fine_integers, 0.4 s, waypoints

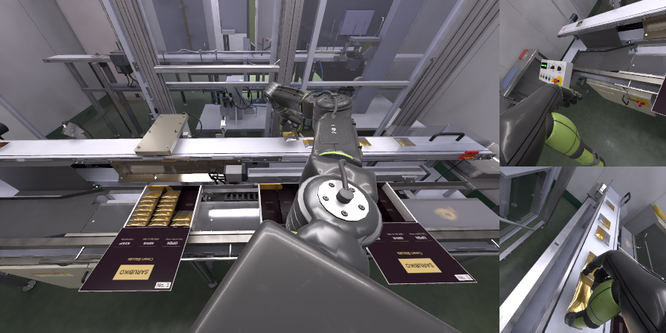R 289 -750 168, -1 -1 -100, -82 -57 1, 46, tips 15 3 125, 15 85 125, 6 44 69, -9 40 61, -21 40 55. L 450 252 360, 0 0 -100, -100 0 0, 96, tips 15 12 123, 21 -106 124, 4 -106 125, -13 -107 122, -28 -104 102. Base. Head -56 45. Camera 68 -69 625, 40 -58 -71, -83 -56 0
28857,-74999,16829,27700,-14514,3,4597,1510,334,12457,1509,8507,12518,643,4354,6872,-946,4030,6092,-2138,4018,5487,45025,25223,35967,22192,-22207,-29,9600,1508,1201,12308,2107,-10565,12424,401,-10619,12530,-1250,-10691,12154,-2810,-10438,10221,0,0,0,-9761,7854

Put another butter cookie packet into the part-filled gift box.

26371,-70561,18579,28935,-11676,430,3118,1521,850,12449,1579,8063,12526,641,4353,6899,-953,4013,6176,-2114,4020,5469,44929,25245,36008,22192,-22205,-12,9600,1508,1201,12308,2107,-10565,12424,401,-10618,12530,-1251,-10691,12154,-2810,-10437,10222,9,2,0,-9731,7853
